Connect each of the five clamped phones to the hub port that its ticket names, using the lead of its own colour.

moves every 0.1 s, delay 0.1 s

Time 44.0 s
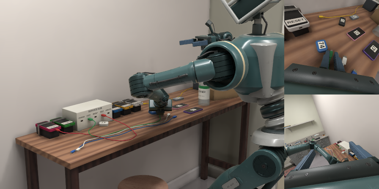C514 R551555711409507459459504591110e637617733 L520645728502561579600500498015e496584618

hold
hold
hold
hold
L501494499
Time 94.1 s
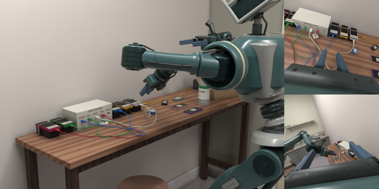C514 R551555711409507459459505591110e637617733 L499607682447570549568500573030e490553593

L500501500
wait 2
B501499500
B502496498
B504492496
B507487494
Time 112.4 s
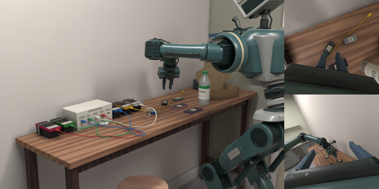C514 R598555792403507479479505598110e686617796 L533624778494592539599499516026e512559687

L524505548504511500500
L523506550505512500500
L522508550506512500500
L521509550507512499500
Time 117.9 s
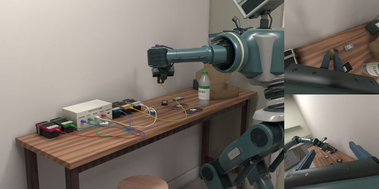C514 R598555792403507479479505598110e686617796 L521612765489570570599500515013e515562653

L471500454500490500500
L470501453499490500500
L470502454499490500500
L470503455500490500500
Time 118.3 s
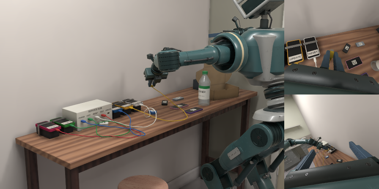C514 R598555792403507479479505598110e686617796 L508612744479571567595500530013e525562633

L470502454500491500500e528501470
L471503454500492501500e527502474
L471504454500492501500e525500477
L471504454500491500500e525500482
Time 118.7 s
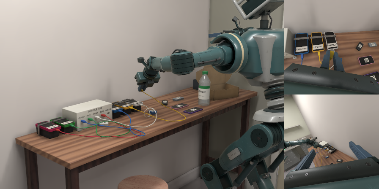C514 R598555792403507479479505598110e686617797 L494614723469571564590500543013e538562619

L470505454499491500500e521500485
L469508455499491500500e517500488
L468511456500490500500e512499492
L467518463500489500500e504501499
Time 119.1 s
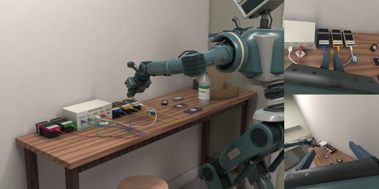C514 R598555792403507479479505598110e687617796 L481616703461571559583500555013e547562612

L465525471500488500500e494503504
L470530489500488500500
L478531505499489500500
L485525512
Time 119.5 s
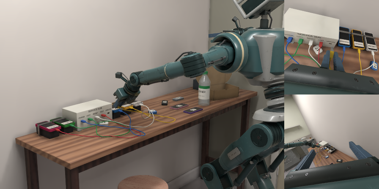C514 R598555792403507479479505598110e686617796 L466627691452571552572499569013e544563614

L491517511500498500500
L497508506
hold
hold
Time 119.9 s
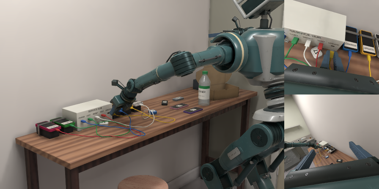C514 R598555792403507479479505598110e686617796 L462635695449571548568500573013e537563620

hold
L497500502500500501500
L495501504501499501500
L495501504
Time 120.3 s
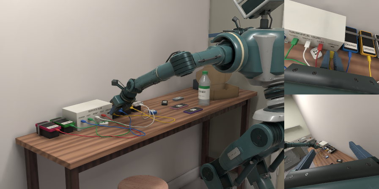C514 R598555792403507479479505598110e686617796 L461635696448570548568500573013e537563620

L495500503
L495499504500500501500
L496499505
L495498506501500501500
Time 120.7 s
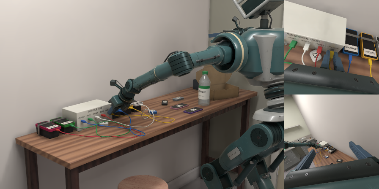C514 R598555792403507479479505598110e686617796 L459635697447570548568500574013e535563622

L494497508
L492497509502501502500
L490496511503501503500
L489495513503500504500
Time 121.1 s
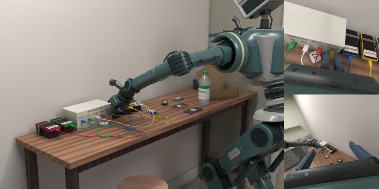C514 R598555792403507479479504598110e686617796 L458635698448570548568500574013e534563623

L489494514503500504500
L490493513
hold
hold
L494496506502500502517
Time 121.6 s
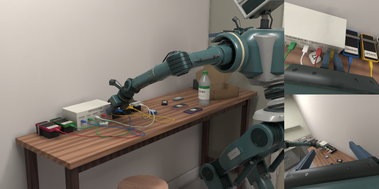C514 R598555792403507479479504598110e686617796 L458635698447570547567501574013e533564623

L498499501500500501500
L501502500500500500500
L502501501
L501499500
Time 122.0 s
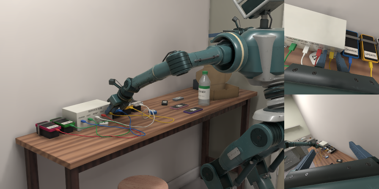C514 R598555792403507479479505598110e686617796 L458634699447570547567501574030e533563623

L501497499
L502492498
L504486496
L511478490e518502484
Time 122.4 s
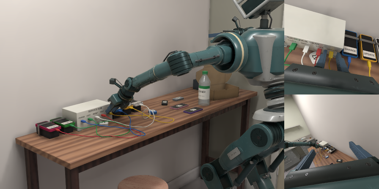C514 R598555792403507479479505598110e686617796 L458633698447570548567501574030e534563622

L517471484e526501478
L523469479e533499475
L528471475e538498475
L530475473e542498476
